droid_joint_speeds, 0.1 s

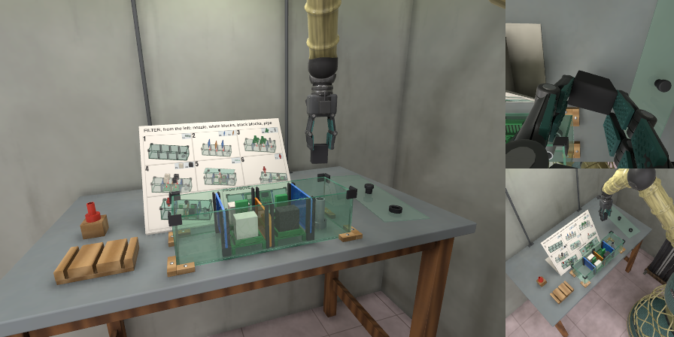R joints 143 12 -58 115 39 -41 -16, 429 -714 187, 0 -1 -100, -94 -33 0, 49. Torso joints 623. Base. Camera 337 138 341, 34 -90 -27, -94 -34 -3

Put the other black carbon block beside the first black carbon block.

[0.02, -0.42, 0.17, 0.33, 0.15, 0.01, -0.07, 0.65, -0.002, 0.000, 0.000, 0.00]
